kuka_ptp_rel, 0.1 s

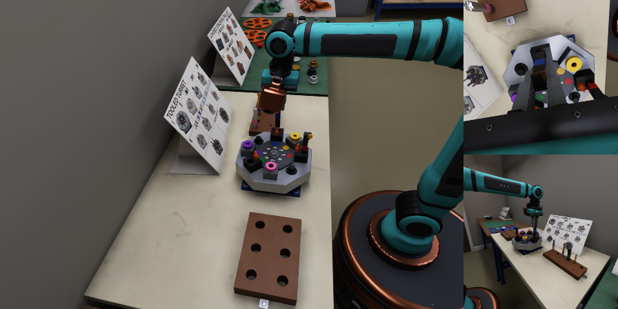R joints 10 -6 99 -1 86 -97, 593 -96 1021, 0 -1 -100, -100 5 0, 17. Camera 557 710 1573, 19 -70 -69, -98 -19 -7

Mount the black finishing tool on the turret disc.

PTP_REL {A1 -0.01, A2 -0.10, A3 0.15, A4 -0.01, A5 -0.36, A6 -0.40}
GRIP(6.7)
